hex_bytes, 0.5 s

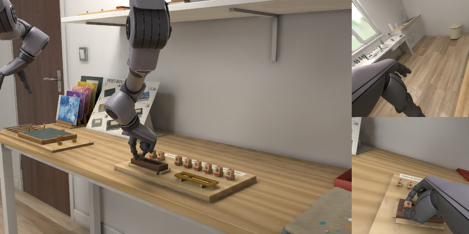R -123 345 1235, -17 95 25, 86 2 51, 5, tips 15 34 124, 22 63 126, 5 44 68, -12 41 60, -27 38 55. L -620 149 1422, -2 99 16, 96 -2 27, 96, tips 15 12 123, 26 -105 124, 5 -106 125, -16 -106 122, -40 -102 103. Camera 406, 0 17 99, 100 0 0

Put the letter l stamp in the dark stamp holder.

78B8FB6A1800800800CED8017AC7FE80682980180080083E8007F183F7FD7F2830800800800800800800000800800800800800800800800800800800800800800800
